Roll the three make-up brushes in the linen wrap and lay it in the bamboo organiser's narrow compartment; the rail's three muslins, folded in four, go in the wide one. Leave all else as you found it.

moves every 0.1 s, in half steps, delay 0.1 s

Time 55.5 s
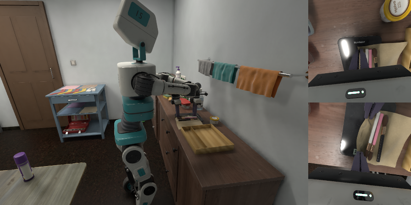C520 R552643533513599503513501401002e554561459 L588643535500600500513500401005e524564572

R500504500
hold
R500506500 L500506502
hold
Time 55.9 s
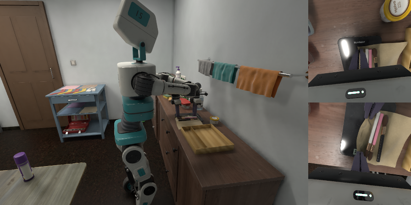C520 R552643533513599503513501401002e554561459 L588643535500600500513500401005e524564572

L500504502
R500504500
hold
R500506500
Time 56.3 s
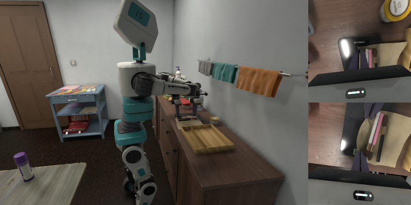C520 R552643533513599503513501401002e554561459 L588643535500600500513500401005e524564572

hold
hold
R500504500
hold
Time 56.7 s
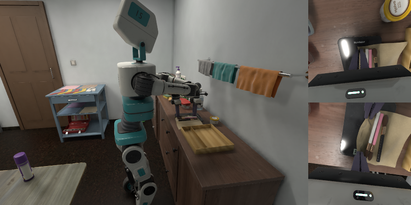C520 R552643533513599503513501401002e554561459 L588643535500600500513500401005e524564572

hold
hold
hold
R500502500
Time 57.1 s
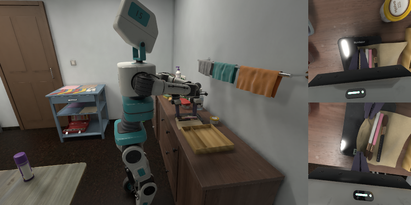C520 R552643533513599503513501401002e554561459 L588643535500600500513500401005e524564572

hold
hold
R500500502502500500500 L499498506502498500500
R498496502504500500500 L499494508504498500500
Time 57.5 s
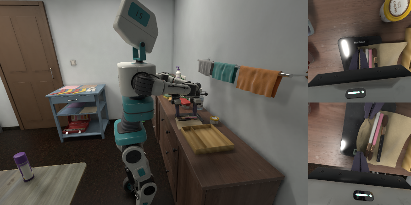C520 R552643534513599504513502401002e554561458 L588643535500600500513500401005e524563572

R497494506506500501500 L500494514508500501500
R497494512510500501500 L500496518510500501500
R496496514510500501500 L498498522508500501500
R496500514508500501500 L498500520506500501500
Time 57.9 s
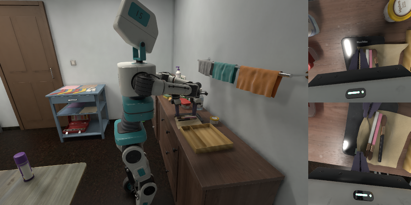C520 R552642536513599510513508401002e555561456 L588642539499600506513506401005e524562572

R496500516506500501500 L498500520506500501500
R496500514504500500500 L500500518506500501500
R497500510504500500500 L498500514
R499502506 L499500510502500500500
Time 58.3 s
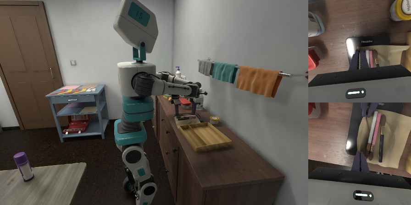C520 R551642538512598513513512402002e555562457 L587642543499600510513510401005e524562573

hold
R500500502
hold
hold
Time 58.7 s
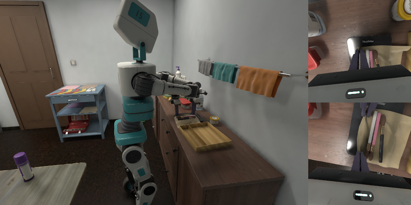C520 R551642539512598514513512402002e555562457 L587642543499599510513510401005e524562573

hold
hold
R498494498 L500494500
R498488496 L500488498
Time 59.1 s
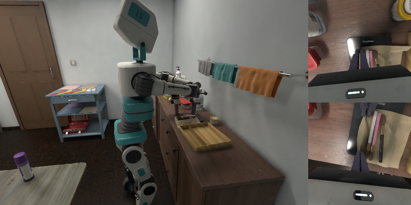C520 R551641539512598514513512402002e555561457 L587642543499599510513510401005e524561573

R499482494498500500500 L502482496
R499480490 L503478494
R499480488 L503478492504500500500
R501482488502500500500 L501480488506500501500
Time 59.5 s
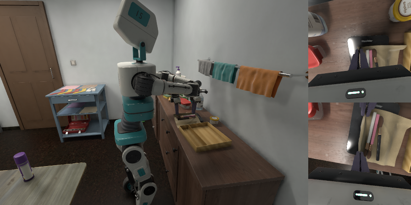C520 R551637537513598513513511401002e557559455 L588637542499599511513511402005e525559572

R502482486506500501500 L502482486
R502484484506500503500 L502484486504500500500
R502486484504500502500 L502486482506500501500
R502490482504500500500 L504488480506500501500
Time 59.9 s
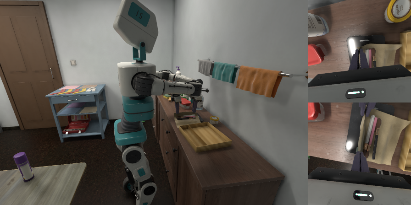C520 R551633533512598517513515402002e560558449 L588633539498599515513515402005e527557569

R502492480506500501500 L504492480506500501500
R502492480506500503500 L502494480506500501500
R502494478506500503500 L502494478506500501500
R502496478506500501500 L504494478506500501500
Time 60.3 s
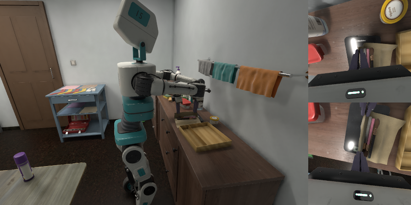C520 R552632529511597521512520403002e563557442 L589632534498598519513519403005e529556564

R502498480506500501500 L504496478506500501500
R502502478506500501500 L502500480506500501500
R502504478506498501500 L502504480506500501500
R502506480506498503500 L502506478506500501500
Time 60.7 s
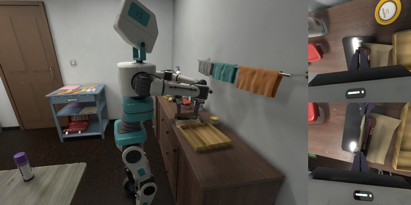C520 R552632524511596527513525404002e564558434 L589632529497597524513524404005e532556558

R502510480504500502500 L502508480508500501500
R502512482504500500500 L502510482506500501495
R502512482506500501500 L504512482504500500500
R502514482 L504514482504500500500
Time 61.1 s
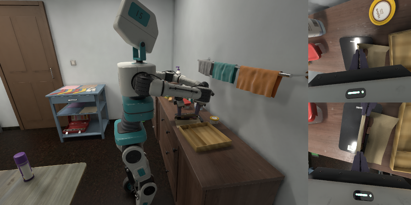C520 R553634520510595530513529405002e565560427 L590634525496596528513528405003e533557551

R502516484504500500500 L502516482504502500500
R502516486 L502518486
R501512490 L501514490502500500500
R501508494 L501508494
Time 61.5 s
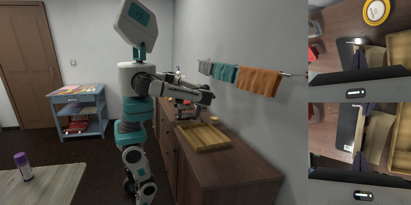C520 R553637517510594532513531406002e565562423 L590637522496595531512531406002e534559545

R500506496 L500504496
hold
hold
hold
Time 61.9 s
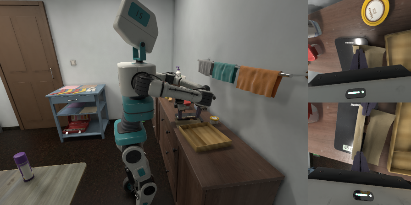C520 R553638516510594532513531406002e565562423 L590638522496595531512531406002e534559545

R500500500496500500500 L500502500494500499500
R500500498490500499500 L500502498488500499500
R500502498484500498500 L500504498482500498500
R500504498480500496500 L500504498480500498500
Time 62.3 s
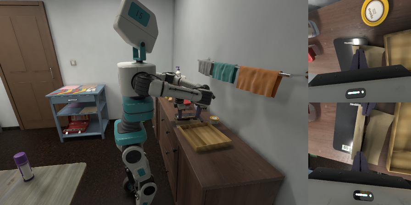C520 R553638516510596525513524404002e565561427 L590638521497597523513523404002e533560550

R500504498478500496500 L502504496480500496500
R500502498480500498500 L500504498480500498500
R500502498484500498500 L500504498484500498500
R500502498490500499512 L500502498490500499512
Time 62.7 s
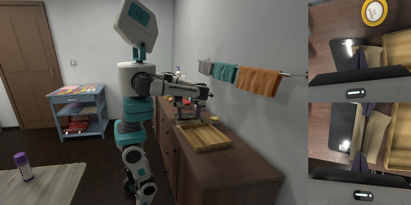C520 R553639516513599511513509401002e564559437 L591639521499600509513509401002e531561557

R500502498496500500500 L500502498
L500502500498500500500
hold
hold
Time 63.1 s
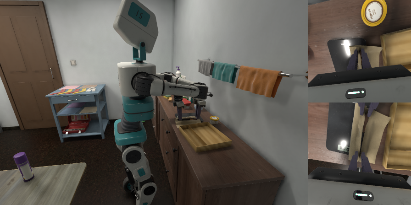C520 R553639515513599509513507401014e563559438 L591639521499600507513507401014e530562559

hold
hold
hold
R501502494498500500500 L501502494
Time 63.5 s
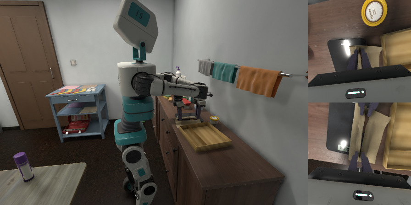C520 R553639515513599509513508401014e563559438 L591639521499600507513507401014e530562559

R501502488496500500500 L501502490498500500500
R502502484496500500500 L501502488496500500500
R504504480494500499500 L504504486494500499500
R504506478494500499500 L504504484494500499500
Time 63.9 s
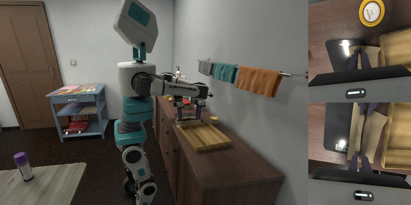C520 R554640512513599506513504401014e564558437 L591640518499600504513504401014e530562558

R502506480494500499500 L502504484496500500500
R502504478494500499500 L502504482496500500500
R502504478 L502504482496500500500
R502502478 L502504484
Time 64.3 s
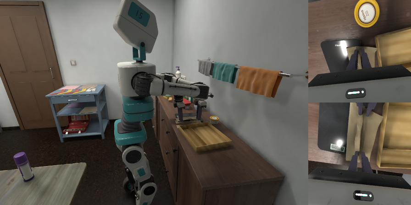C520 R554640508514599503513501401014e564558435 L591640514499600501513501401014e531563556

R502500478 L502504486498500498500
R502496480498500500500 L502502486
R502492484 L500500486
R502488486 L498496486
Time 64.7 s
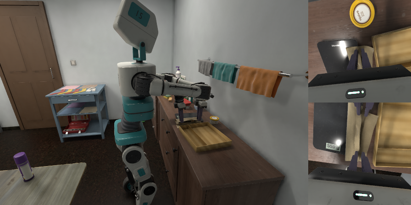C520 R555639503514599502513500401014e565557431 L591640511500600500513500401014e531563555

R500486486 L497492488
R499484488 L497490490
R499484490 L497488492
R499484490 L497488494
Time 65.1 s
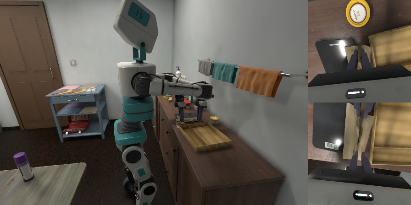C520 R555635501514599502513500401014e566555428 L591638509500600500513500401014e531562554

R497484492 L494488495
R499486494 L494490495
R498490496 L498494498
hold
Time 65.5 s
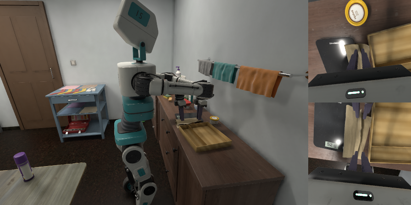C520 R554632499514599502513500401014e566553427 L590636508500600500513500401014e531561555

L500498500
hold
L500500500
hold
R500500502
R501500506 L500500504
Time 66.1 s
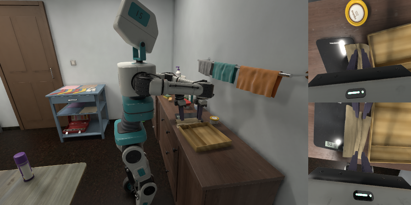C520 R554632499514599502513500401014e566553427 L590636508500600500513500401014e531561555

R503502512 L497500508
R504502519500500498500 L497500512
R506502523 L498502514500500502500
R506504523500502498500 L498502516
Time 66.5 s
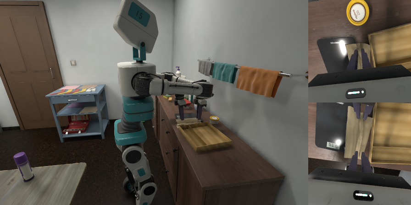C520 R555633502515599502513500401014e566553431 L589636510500600500513500401014e531561556

R506508523500502498500 L498502516
R504510521500500496500 L496502514
R504510521 L496502514
R504510521 L498506514
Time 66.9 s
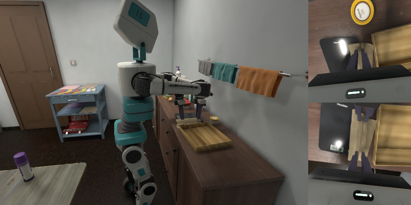C520 R556634507516599502513500401014e565554435 L589636513500600500513500401014e530561559

R504512519500500498500 L499510512
R502516516 L499512508
R503518512 L500512504
R501516508 L500510502
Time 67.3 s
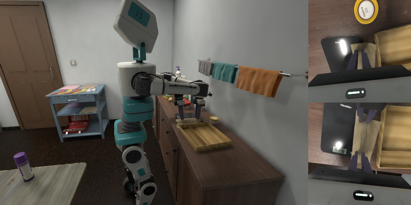C520 R557638511517598502512500401014e564556439 L589639515499600500513500401014e529563560

R501510506 L500508502
hold
R500502500
hold
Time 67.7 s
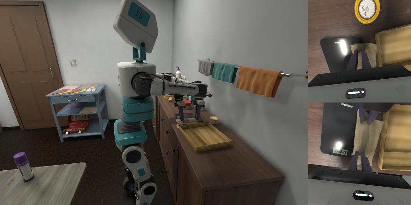C520 R557639512517598502513500401014e563557440 L589640516499600500513500401014e529563560

hold
hold
hold
hold
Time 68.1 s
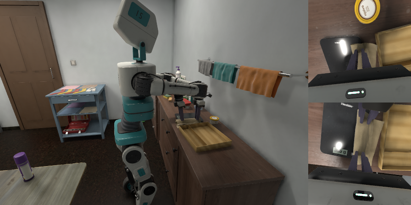C520 R557639512517598502513500401014e563557440 L589640516499600500513500401014e529563560

hold
R500500504 L500500504
R499500508 L499500508
R499500512 L499500510
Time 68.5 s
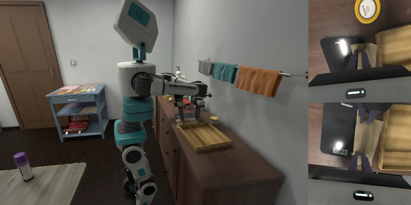C520 R557639513517598502513500401014e563557440 L588640516500600500513500401014e529563561

R498500514 L499500512
R498502514 L498500514
R498500514 L499500512
R499500512 L499500512
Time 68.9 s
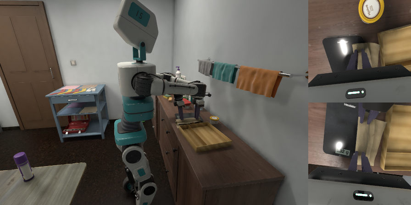C520 R556639515517598502513500401014e562557443 L588640519500600500513500401014e528563563

R499500512 L499500512
R499500510 L499500510
R499500506 L499500506
R500500504
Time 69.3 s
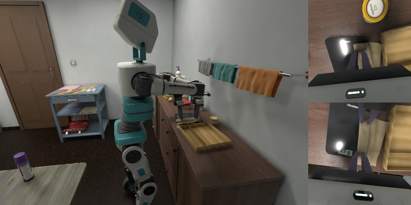C520 R556639518517598502513500401014e561557445 L588640521500600500513500401014e528563565

R500500502 L500500502
hold
hold
hold
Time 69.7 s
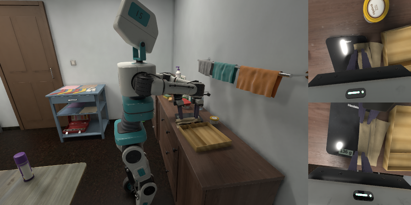C520 R556639518517598502513500401014e561557445 L588640522500600500513500401014e527563565

R499480494 L500492498
R500462484500500500496 L500484496500500500497
R504462462 L501482488500500500496
R506472442500500500495 L502484480
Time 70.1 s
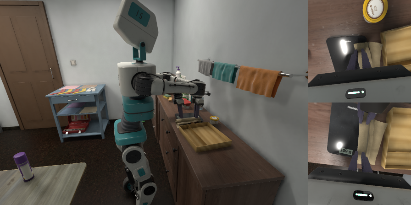C520 R556634515518598502513500401014e564554441 L588637521500600500513500401014e528561564

R510482431 L503490474
R512490429 L503496470
R512494427 L503500470
R512494427 L503500470
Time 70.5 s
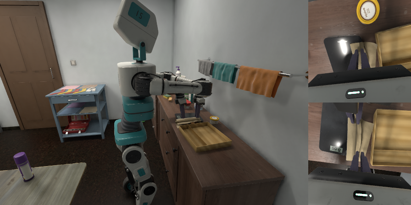C520 R558630500518598503513501401008e567551425 L589636515499600500513500401010e530561560

R512496427 L503500470500500500504
R514498427 L503500470
R518500430498500500503 L503500470
R524500432498500500503 L503502472
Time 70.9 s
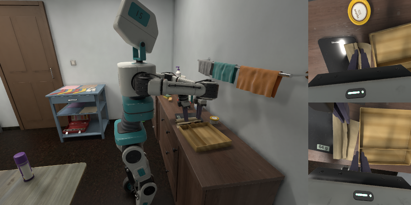C520 R561629484518598503513500401008e567549408 L589636508499600500513500401012e532561554

R533502435500500502503 L503512476498500500495
R545502441500500502489 L502522480
R550502447 L501526488
R556504452 L501528494
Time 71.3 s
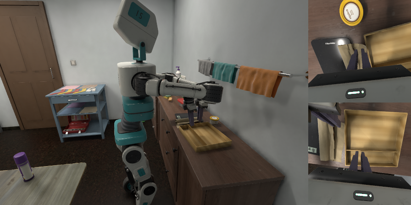C520 R570630470517599503513501401011e563548393 L590639503499600499513500401014e532563550

R559504454 L502530498
R559504456 L500530498
R559506456 L500522500
R559506456 L500514500
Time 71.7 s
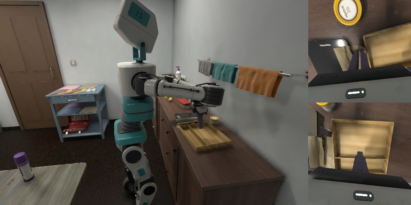C520 R583631460517599503513500401000e560547385 L590645503499600499513500401008e532566548

R557506454
R555510454
R552516451
R549524453
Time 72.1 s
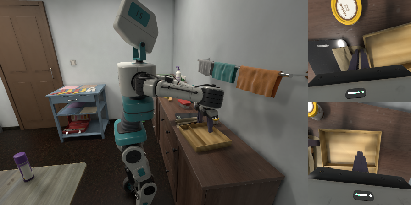C520 R595633449517599503513500401000e557548379 L590647503499600499513499401008e531566548

R545534457
R539542460
R521540472
R508530487
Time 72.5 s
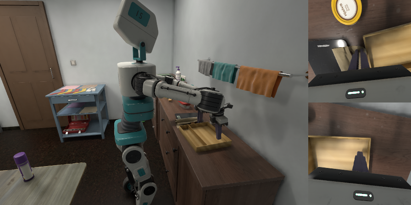C520 R604641440516599502513500401000e555551378 L590646503499600499513499401008e531566548

R502516496
hold
hold
hold
L500502500
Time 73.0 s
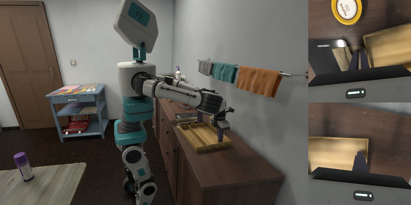C520 R605644439517599502513500401000e555552378 L590646503499600499513499401008e531566548

L500506500
L500506500
L500504500
L500506500
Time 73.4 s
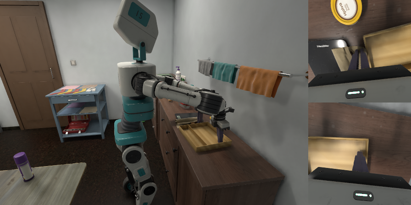C520 R605644439517599502513500401000e555552378 L590647503499600499513499401008e531566548

L500508500
L500508500
hold
hold
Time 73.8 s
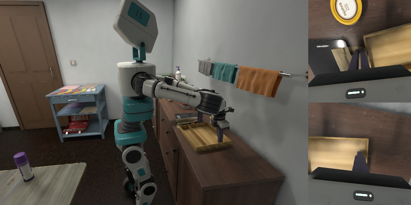C520 R605643439517598502513500401000e555552378 L590648503500600499513500401008e531567548

R500500498 L500510500
R503500494
R503500490
R503502488
R503502488
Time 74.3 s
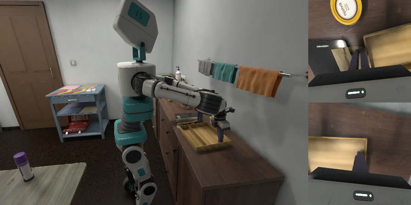C520 R605643437517598502513500401000e554552377 L590648503500600500513500401008e531567547

R505502489
R505500489
R503500488
R504500486
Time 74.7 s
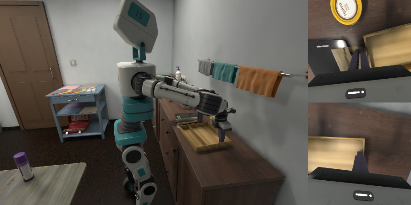C520 R606643435517599503513500401000e554552375 L590648503500600499513500401008e531567548

R505502489
R505502489
R505502489
R504502486
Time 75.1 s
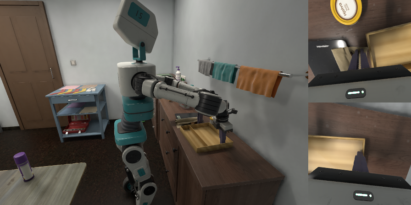C520 R606643433517599503513501401000e553552374 L590648503500600499513499401008e531567547

R504502484 L498510502
R504502484
R506502483498502500500 L498510504502500500500
R506502483
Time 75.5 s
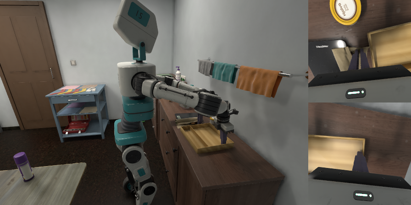C520 R607643431517598503513501401000e552552373 L590648502500600499513499401008e531567548

R504502482
R504502484
hold
hold
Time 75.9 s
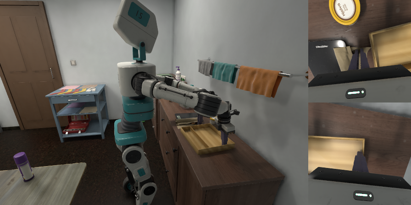C520 R607643429517598503513501401000e551552372 L590648502501600499513499401007e531567548

L497512508
hold
R503500494
R499494510496502500500
R493486529
R483466540
R473454545498500500510
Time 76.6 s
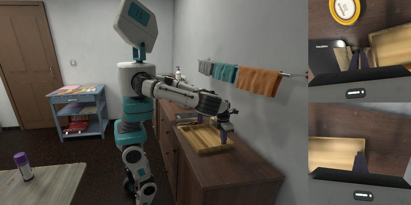C520 R606641433517598502512500401000e553551374 L590648502500600499513499401007e531567548

R465458546498500500507e512478515
R458470548500500502508 L497512506502500502503
R452482551 L497510506
R448490553500500504500 L499506506502500502505
